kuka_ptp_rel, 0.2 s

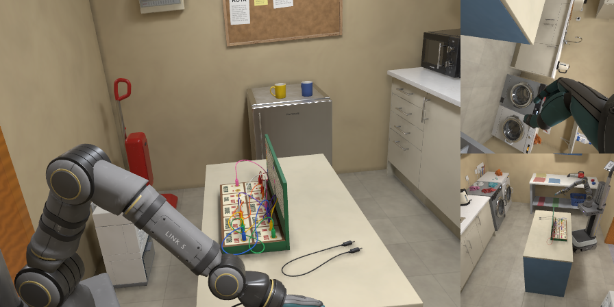R joints 38 22 -3 113 -18 -14 -46, 468 -358 171, 12 -75 -65, 99 16 0, 17, tips 13 19 104, 13 59 105, 5 37 62. Torso joints 544. Base. Camera 129 -760 756, 39 84 -37, 88 -46 -9

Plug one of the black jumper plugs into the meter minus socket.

PTP_REL {A1 -0.13, A2 -0.13, A3 -0.10, A4 0.15, A5 0.13, A6 -0.04, A7 -0.10}
GRIP(16.7)
SET_base({forward 2.8, left -38.1, turn_left 6.99})
